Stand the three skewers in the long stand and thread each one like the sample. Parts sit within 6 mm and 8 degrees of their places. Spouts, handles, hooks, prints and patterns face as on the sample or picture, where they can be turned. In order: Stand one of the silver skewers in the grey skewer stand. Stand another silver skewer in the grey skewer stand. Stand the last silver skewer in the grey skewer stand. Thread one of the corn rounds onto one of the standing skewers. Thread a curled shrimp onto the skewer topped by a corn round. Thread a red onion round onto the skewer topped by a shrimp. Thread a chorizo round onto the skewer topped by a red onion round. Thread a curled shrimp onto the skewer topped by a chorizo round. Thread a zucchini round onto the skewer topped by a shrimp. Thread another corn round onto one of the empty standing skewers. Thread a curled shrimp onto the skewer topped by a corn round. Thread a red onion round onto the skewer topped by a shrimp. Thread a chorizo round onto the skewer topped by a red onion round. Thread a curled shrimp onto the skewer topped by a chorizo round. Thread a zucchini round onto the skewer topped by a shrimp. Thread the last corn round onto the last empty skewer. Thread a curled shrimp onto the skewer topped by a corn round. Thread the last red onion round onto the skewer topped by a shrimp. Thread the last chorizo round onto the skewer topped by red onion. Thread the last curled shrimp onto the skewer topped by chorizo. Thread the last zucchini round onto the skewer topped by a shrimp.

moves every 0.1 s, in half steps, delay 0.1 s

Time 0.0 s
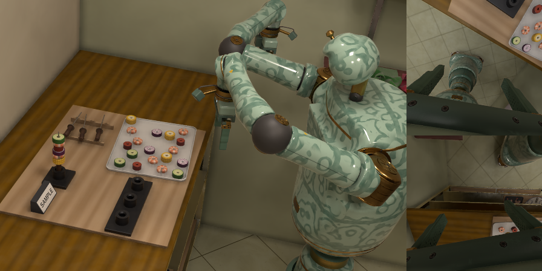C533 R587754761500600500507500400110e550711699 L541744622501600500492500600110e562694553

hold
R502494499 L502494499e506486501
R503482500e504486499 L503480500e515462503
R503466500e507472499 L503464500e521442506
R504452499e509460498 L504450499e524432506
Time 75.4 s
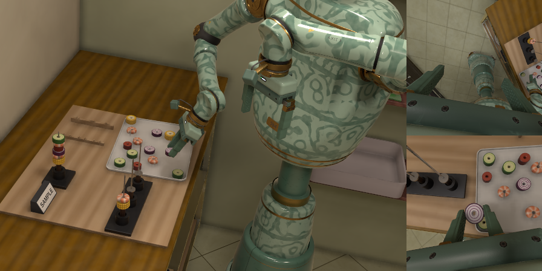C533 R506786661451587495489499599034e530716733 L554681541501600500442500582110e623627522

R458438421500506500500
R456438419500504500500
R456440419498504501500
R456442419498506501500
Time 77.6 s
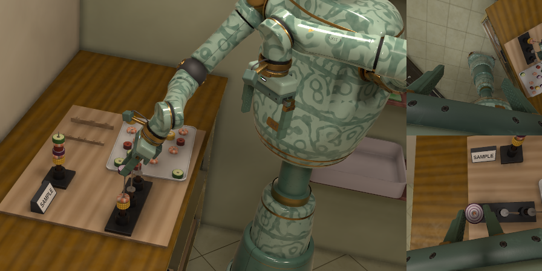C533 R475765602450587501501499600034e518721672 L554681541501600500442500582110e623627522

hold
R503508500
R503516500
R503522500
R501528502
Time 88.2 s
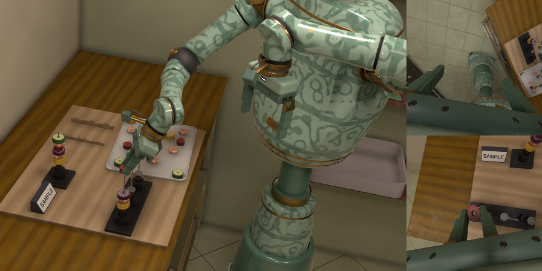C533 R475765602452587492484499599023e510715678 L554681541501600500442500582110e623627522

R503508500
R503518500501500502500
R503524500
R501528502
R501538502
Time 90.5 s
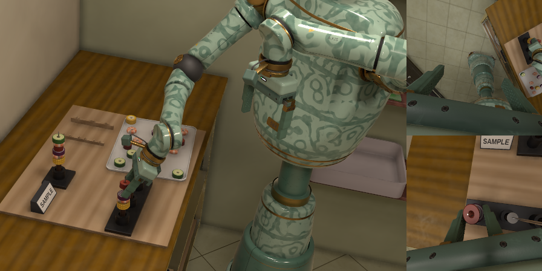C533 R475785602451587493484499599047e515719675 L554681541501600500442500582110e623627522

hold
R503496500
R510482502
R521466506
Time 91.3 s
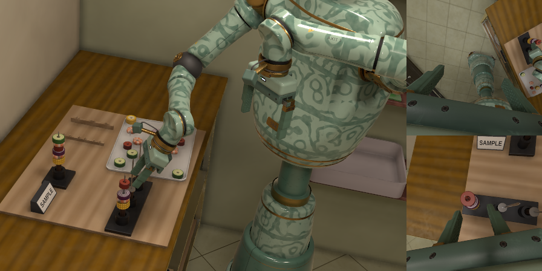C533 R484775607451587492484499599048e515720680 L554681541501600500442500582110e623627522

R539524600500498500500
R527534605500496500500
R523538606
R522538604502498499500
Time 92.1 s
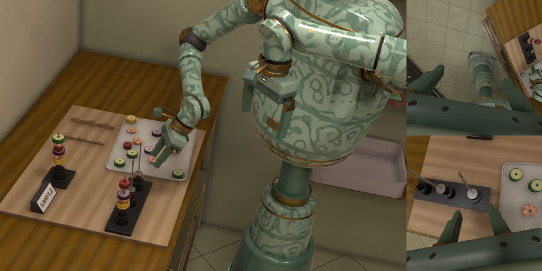C533 R496787649451587490479499598048e518716720 L554681541501600500442500582110e623627522

R499536605500498500500
R492534603500498500500
R488538601502496499500
R487542594
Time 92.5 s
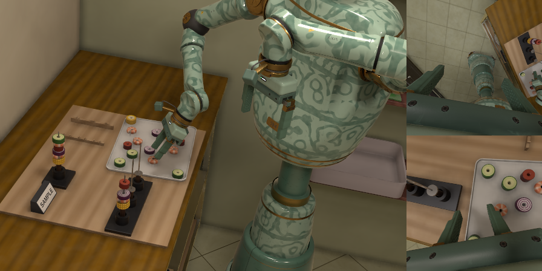C533 R495795671452587489477499597048e520706734 L554681541501600500442500582110e623627522

R492540569500498500500
R499534540
R501518517
R501506504
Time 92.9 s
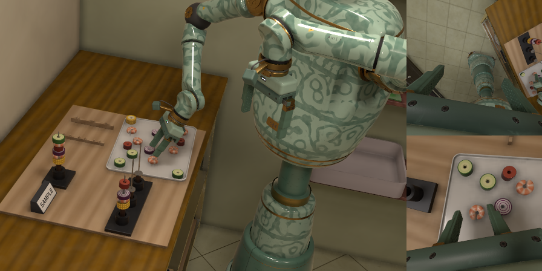C533 R494803684452587489476499597048e521702739 L554681541501600500442500582110e623627522

R500500500
hold
R500500500
R500508500
R500516500501498502500
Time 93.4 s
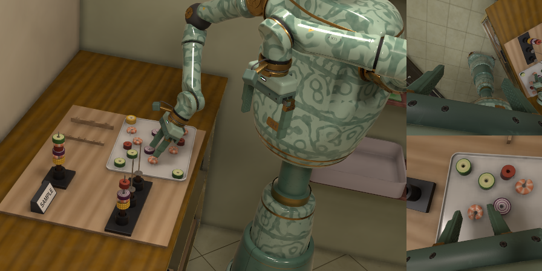C533 R494803684452587489476499597048e522702739 L554681541501600500442500582110e623627522

R500530500
R499538498
R499532498
R500520500500500500494
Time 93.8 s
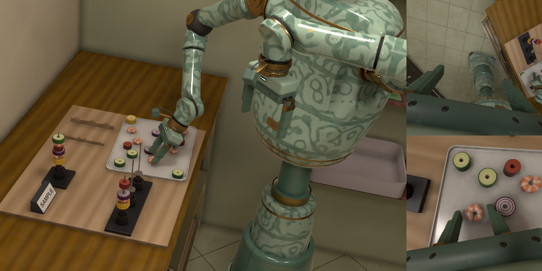C533 R494810684451587489475498597048e523707736 L554681541501600500442500582110e623627522

R500510500
R500504500
R500500500500500500494
hold
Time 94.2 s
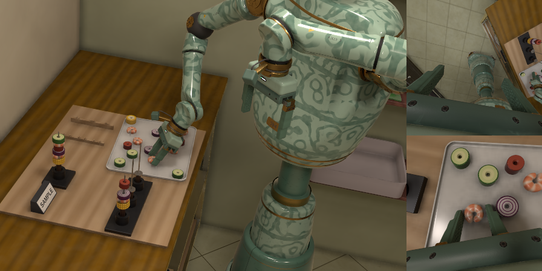C533 R493812684452587489475499597036e524708735 L554681541501600500442500582110e623627522

R501500502500500500494
hold
hold
R500500500500500500494
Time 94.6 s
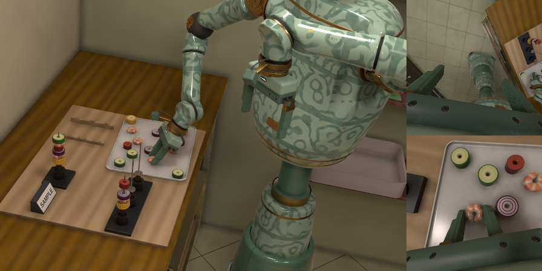C533 R494812684452587489475499597033e524708735 L554681541501600500442500582110e623627522

R500500500500500500494
hold
hold
R500482500500500500494
R499462498
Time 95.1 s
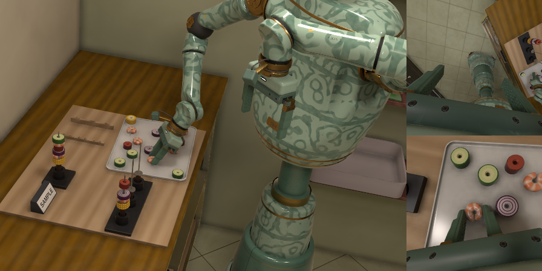C533 R494812684452587489475499597032e524708735 L554681541501600500442500582110e623627522

R496438485
R493420467
R491414448500502500500
R486414436
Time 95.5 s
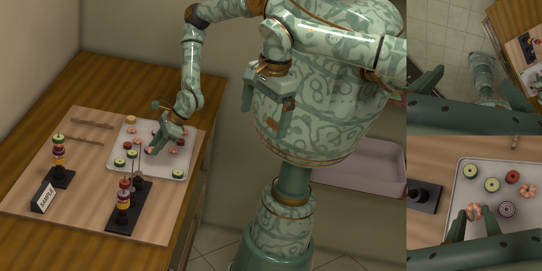C533 R493798680452587489475499597031e521702738 L554681541501600500442500582110e623627522

R485416432500502500500
R485416432500502500500e474492478
R486416431500504500500
R486416431
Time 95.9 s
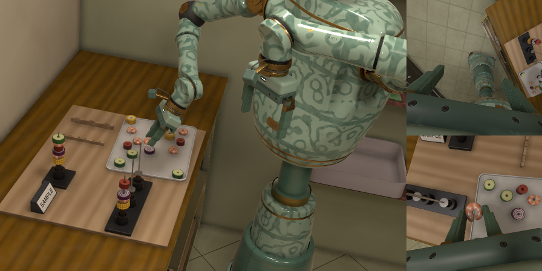C533 R490780665451587490477499597031e516700735 L554681541501600500442500582110e623627522

R485422429500502500500
R483428423500502500500
R481446412500504500500
R479464403
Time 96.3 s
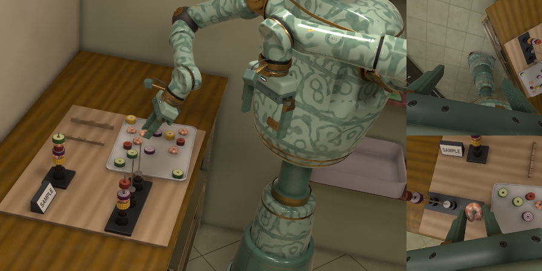C533 R486764650451587491479499598031e511702727 L554681541501600500442500582110e623627522

R477484397500502500500
R478500396498502501500
R478508396498502501500
R478512396498502501500
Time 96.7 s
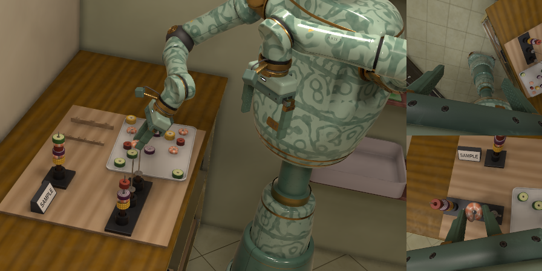C533 R481762628451587492481499598031e507710706 L554681541501600500442500582110e623627522

R478512396498502501500
R479512403498502501500
R484510425498502501500
R489506449
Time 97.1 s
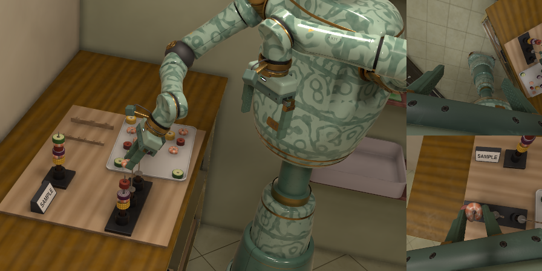C533 R476765607451587493483499599031e508713684 L554681541501600500442500582110e623627522

R496504477
hold
R500500503500500500500
hold
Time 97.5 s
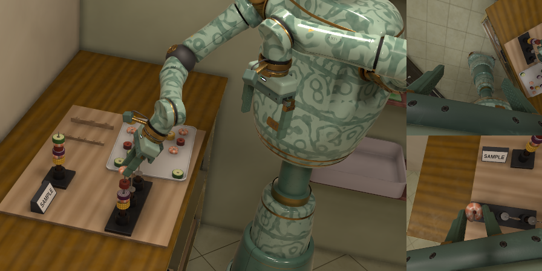C533 R476765602451587492483499599031e509713677 L554681541501600500442500582110e623627522

R500502500
R501510502
R503520503500502500500
R503526503
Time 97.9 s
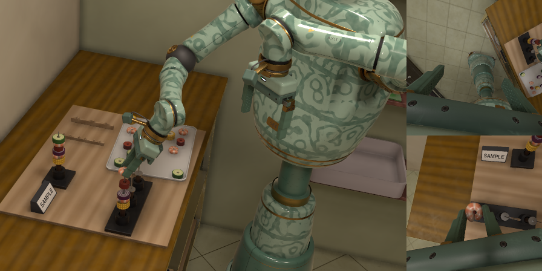C533 R475767602451587493483499599031e509713677 L554681541501600500442500582110e623627522

R501528502
R500530500
R501538502
R501542502
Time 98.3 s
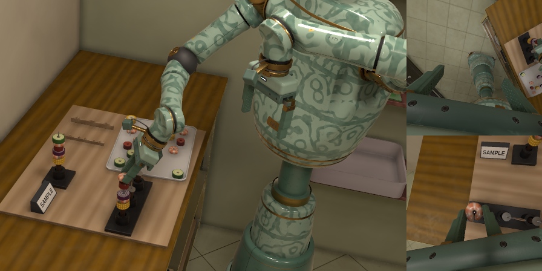C533 R476773602451587493484499599031e510714676 L554681541501600500442500582110e623627522

R501542502
R503546503
R503542503
R501530504
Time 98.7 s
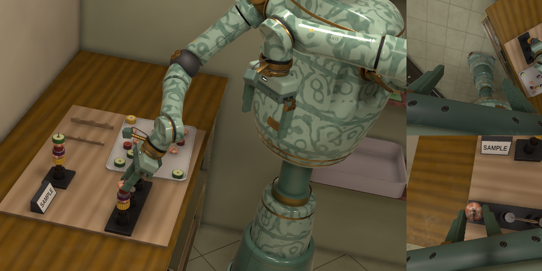C533 R475779602450586493484499599031e512716675 L554681541501600500442500582110e623627522

R503518503
hold
hold
R501506502500500497504
R501502502500500497517
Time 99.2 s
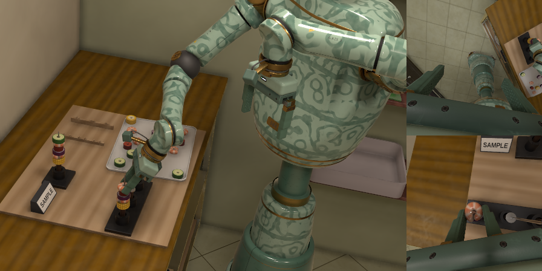C533 R476781602450586493484499599031e512717675 L554681541501600500442500582110e623627522

hold
hold
R500498500
R503494500
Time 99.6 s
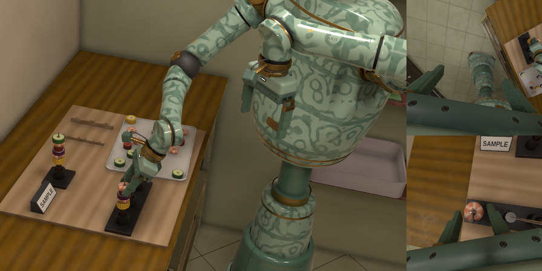C533 R476782602451587493484499599048e512717675 L553681541501600500442500582110e623627522

R508482501
R519468505
R536452515
R550446529500504500500
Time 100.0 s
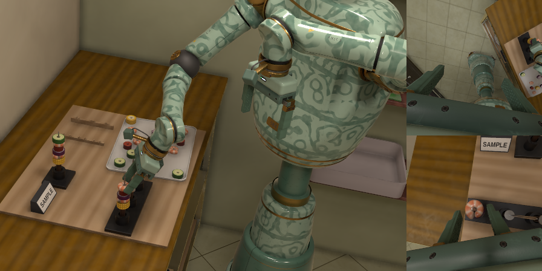C533 R478778603451587493484499599048e512716676 L554681541501600500442500582110e623627522

R556470555500508500500
R554502580501512502500
R542524598503514500500
R529534603502516499500
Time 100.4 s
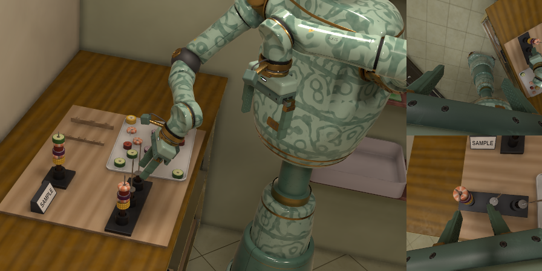C533 R489772613450587495489499599048e514719687 L554681541501600500442500582110e623627522

R523538606502516499500
R520540606500514500500
R515538605500514500500
R507538606502514499500
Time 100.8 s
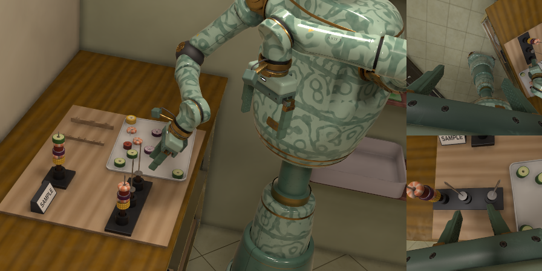C533 R494779635450587500499499600048e517720705 L554681541501600500442500582110e623627522

R493538604502514499500
R478536602501514502500
R461534597501514502500
R450532593500514500500
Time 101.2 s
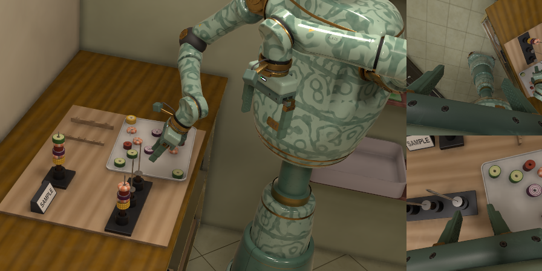C533 R493787657450587506509499600048e518715721 L554681541501600500442500582110e623627522

R446532592500512500500
R448532590502512499500
R452538589502514499500
R457542583500514500500
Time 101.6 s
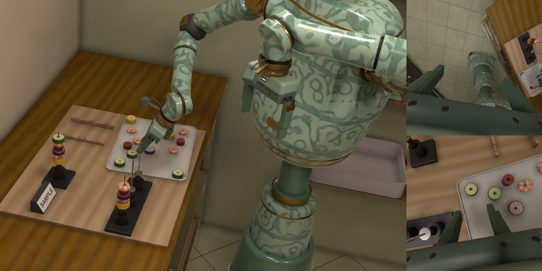C533 R482794676451587511519498598048e518707730 L554681541501600500442500582110e623627522

R473540561500510500500
R488530539500506500500
R497518515
hold
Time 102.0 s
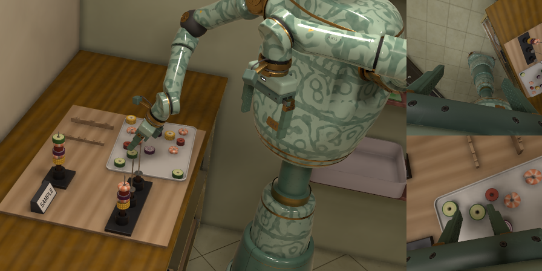C533 R475802690452587514526499596048e518706732 L554681541501600500442500582110e623627522

R500500500
hold
hold
R500506500
R500516500
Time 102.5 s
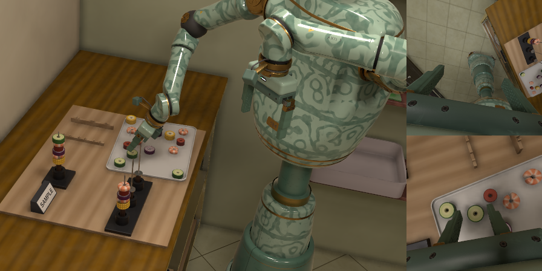C533 R475803690452587515527499596048e518706732 L554681541501600500442500582110e623627522

R502530499
R502536499500502500500
R500532500
R500520500498500501494
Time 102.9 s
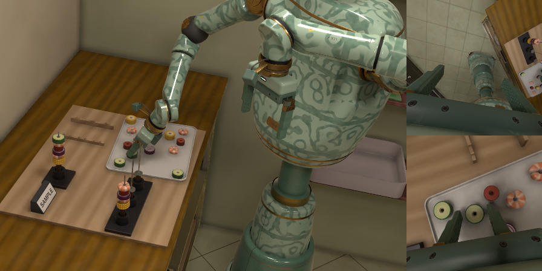C533 R475809690452587515527499596048e519710729 L554681541501600500442500582110e623627522

R500510500
R502504499500500500494
hold
R500500500500500500494
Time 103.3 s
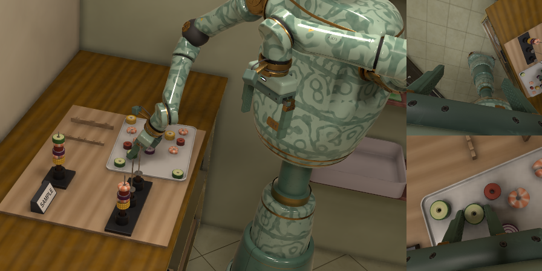C533 R475812690452587514527499596038e520712728 L554681541501600500442500582110e623627522

hold
R500500503500500500494
hold
hold
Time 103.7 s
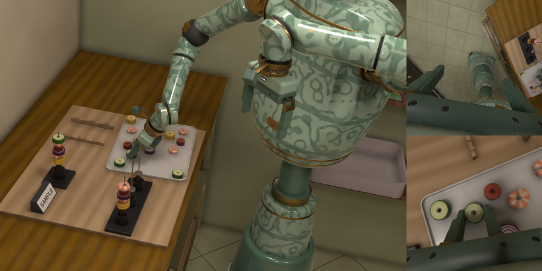C533 R475812690452587514527499596033e520712727 L554681541501600500442500582110e623627522

hold
R500482500500500500494e491486508
R500460497e487474516
R500436482500498500500
R501422463500494500500
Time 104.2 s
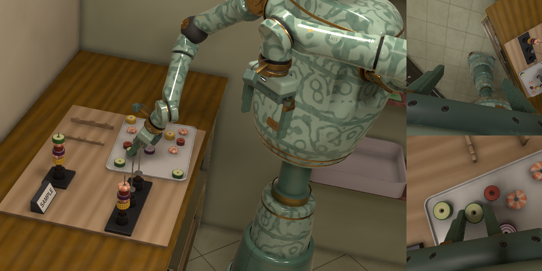C533 R475808690452587514527499596033e519709729 L554681541501600500442500582110e623627522

R501416445500490500500
R499416430500488500500
R500416425500486500500
R500416425500486500500
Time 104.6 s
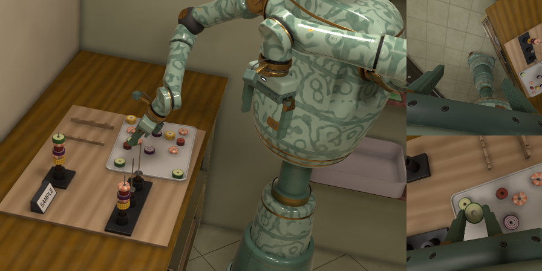C533 R475791679451587511521499598033e515703731 L554681541501600500442500582110e623627522

R498418426500488500500
R500418425500488500500
R499422420500486500500
R501428416500486500500
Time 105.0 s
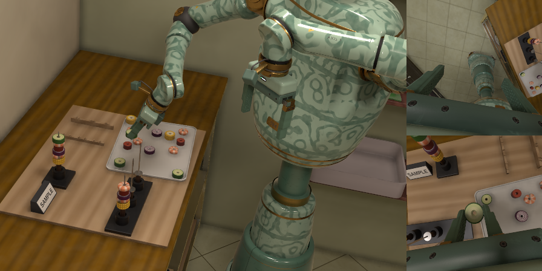C533 R475774663451587507512499599033e511702727 L554681541501600500442500582110e623627522

R500442406500486500500
R499460399500486500500
R500482393500486500500
R500498391500486500500
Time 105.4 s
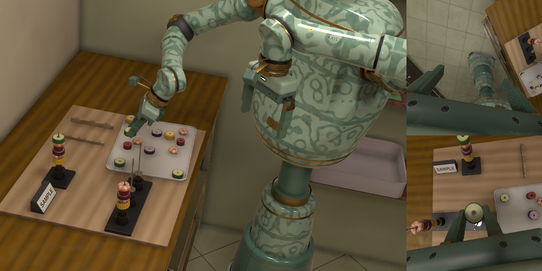C533 R475761644451587502501499600033e507706714 L554681541501600500442500582110e623627522

R500508388498486501500
R502512389498488501500
R503514391498488501500
R501512398498488501500
